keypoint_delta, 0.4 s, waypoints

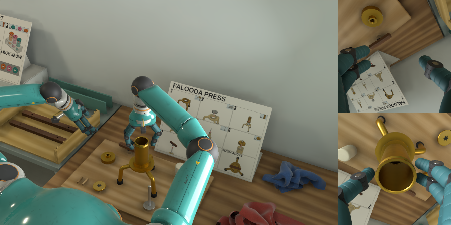R -55 954 1107, 0 100 0, -99 0 -15, 57, tips 0 -37 146, 12 37 147, -12 36 146. L -261 957 1224, 41 81 41, -39 -25 89, 70, tips 0 44 145, 12 -43 147, -12 -43 147. Base. Camera 1160, 2 59 80, 100 -4 0

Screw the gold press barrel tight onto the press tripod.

R499498500463501550538501451t500503500i500498500m500498501 L500500500499499504502501496t500500500i500500499m500500499 B500500500
